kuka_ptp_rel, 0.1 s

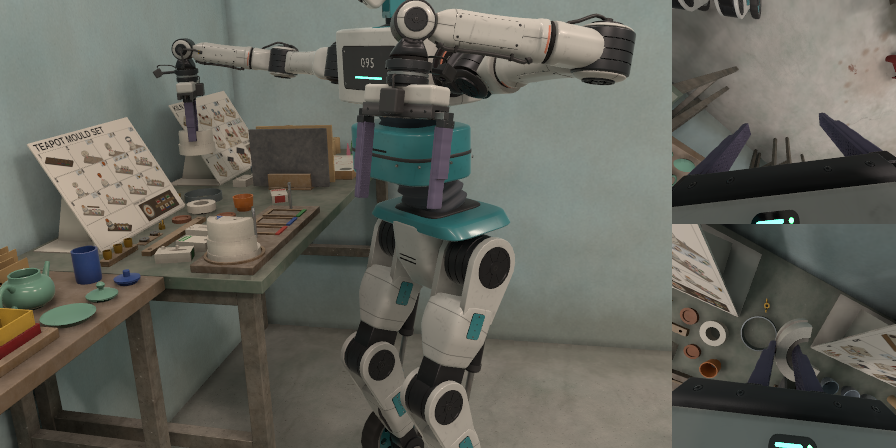R joints 104 94 -90 57 -98 100 -5, 277 -748 182, 1 -1 -100, -52 -85 1, 30. L joints 139 83 -124 116 -87 93 -134, 405 421 233, 20 6 -98, -26 97 0, 128. Torso joints 364. Base. Camera 1024 1227 496, -51 -81 -29, -84 55 -6

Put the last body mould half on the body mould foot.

R: PTP_REL {A1 3.56, A2 1.48, A3 -3.36, A4 6.50, A5 0.47, A6 0.73, A7 -0.87}
R: GRIP(0.3)
L: PTP_REL {A1 -1.37, A2 0.23, A3 1.21, A4 0.09, A5 -0.29, A6 -0.03, A7 -0.01}
SET_torso({t1 1.7})
